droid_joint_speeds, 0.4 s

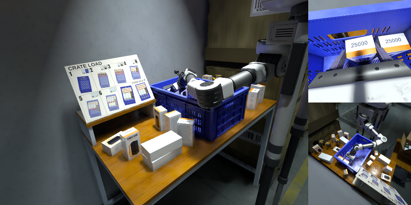R joints -84 81 97 125 134 51 -58, 770 116 936, 75 -9 -66, 2 -99 16, 81. Torso joints 674. Base. Camera -55 861 1327, 76 -53 -39, -60 -80 -9

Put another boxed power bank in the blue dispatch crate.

[0.00, 0.00, 0.00, 0.00, 0.00, 0.00, 0.00, 0.31, 0.000, 0.000, 0.000, 0.000]
